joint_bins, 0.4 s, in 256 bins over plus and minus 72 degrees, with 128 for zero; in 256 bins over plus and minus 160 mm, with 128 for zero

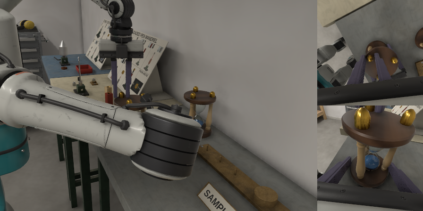R joints 78 49 -105 102 142 -27 102, 448 -19 19, 7 86 -50, 100 -9 -1, 109. L joints 133 6 -126 92 -44 67 127, 433 17 152, 0 0 -100, 91 -41 0, 27. Torso joints 372. Base. Camera 65 -721 453, 53 76 -38, 83 -56 4

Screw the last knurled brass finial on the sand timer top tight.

128 128 128 128 128 128 128 199 129 128 127 128 129 127 133 0 128 128 128 128
